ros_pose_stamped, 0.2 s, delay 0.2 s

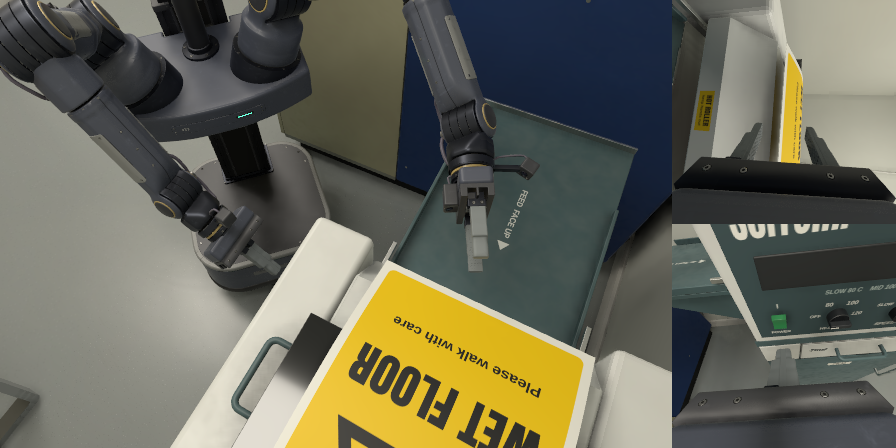R 574 37 840, 55 55 -63, 71 -71 0, 0. L 750 338 1039, 94 -32 -16, 11 -14 98, 60. Camera 1006 88 1693, -49 9 -86, 28 96 -6
right_pose: {position: {x: 0.5737, y: 0.0373, z: 0.8400}, orientation: {x: -0.834, y: -0.346, z: -0.396, w: 0.165}}
right_gripper: {position: 0.0000}
left_pose: {position: {x: 0.7496, y: 0.3381, z: 1.0387}, orientation: {x: 0.639, y: 0.412, z: 0.404, w: 0.509}}
left_gripper: {position: 0.0605}

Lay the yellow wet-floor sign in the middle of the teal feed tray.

right_pose: {position: {x: 0.5731, y: 0.0389, z: 0.8422}, orientation: {x: -0.835, y: -0.344, z: -0.397, w: 0.165}}
left_pose: {position: {x: 0.7547, y: 0.3391, z: 1.0393}, orientation: {x: 0.632, y: 0.421, z: 0.404, w: 0.510}}
